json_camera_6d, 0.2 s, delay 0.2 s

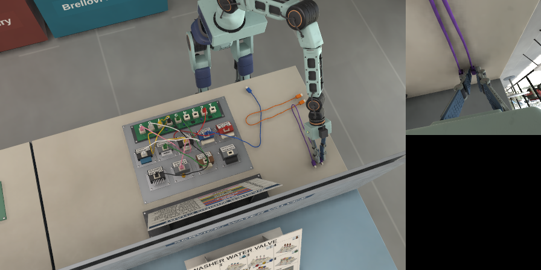R 521 97 1620, 23 83 51, 92 -35 17, 15. Base. Camera 1550, 3 -37 -93
{"arm": {"position": [0.521, 0.097, 1.620], "rotation": [-0.316, -0.428, 0.847, 0.922, -0.350, 0.167], "gripper": 0.015}, "base": [0.000, 0.000, 0.000]}

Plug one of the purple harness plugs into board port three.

{"arm": {"position": [0.520, 0.099, 1.624], "rotation": [-0.316, -0.427, 0.847, 0.922, -0.351, 0.167], "gripper": 0.015}, "base": [0.000, 0.000, 0.000]}
